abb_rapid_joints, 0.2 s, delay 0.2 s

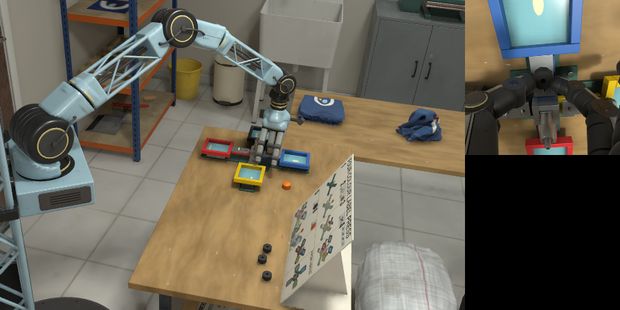R joints -19 58 -18 68 18 56 131, 887 146 68, -1 0 -100, -66 -75 1, 17, tips 0 -21 175, 30 100 174, 0 19 177, -30 98 175. Torso joints 544. Base. Camera -28 -1409 1117, 37 77 -52, 92 -39 7
MoveAbsJ [-19.5,58.4,-17.8,68.5,18.3,56.3,130.7], vmax, fine, tool0;
g_MoveTo 16.7;
Set_thumb [0.0,-20.6,174.5];
Set_index [30.3,100.1,174.1];
Set_middle [0.0,19.4,177.0];
Set_ring [-30.3,97.6,175.0];
Set_torso [543.6];
Set_base [0.0,0.0,0.0];

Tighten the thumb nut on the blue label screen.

MoveAbsJ [-19.9,58.7,-18.9,68.2,19.2,56.1,134.5], vmax, fine, tool0;
g_MoveTo 1.7;
Set_thumb [0.0,3.2,164.4];
Set_index [30.3,95.7,176.2];
Set_middle [0.0,-18.4,158.0];
Set_ring [-30.3,94.2,176.0];
